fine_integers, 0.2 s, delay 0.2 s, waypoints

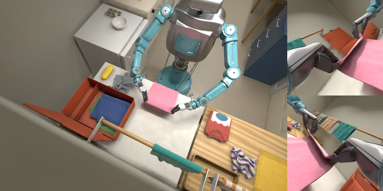R 691 -115 150, 47 48 -74, 53 52 67, 0, tips 14 43 125, 20 56 126, 4 54 127. L 694 112 152, 48 -48 -74, -52 52 -67, 0, tips 15 -38 124, 22 -47 125, 5 -46 125. Base. Camera 1135 64 1278, -38 -17 -91, -43 90 2
69127,-11477,15008,10370,24957,9637,0,1419,4338,12541,1957,5578,12605,379,5380,12691,69380,11174,15167,-10314,24920,-9651,0,1500,-3805,12367,2159,-4749,12476,457,-4555,12504,0,0,0

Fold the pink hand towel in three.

71264,-11764,17026,10412,24929,9576,0,1888,7845,10899,1971,3310,11530,487,4051,11984,71425,11455,17101,-10377,24907,-9582,0,1871,-6480,11144,1809,-2781,11448,508,-3632,11940,-5,-1,0
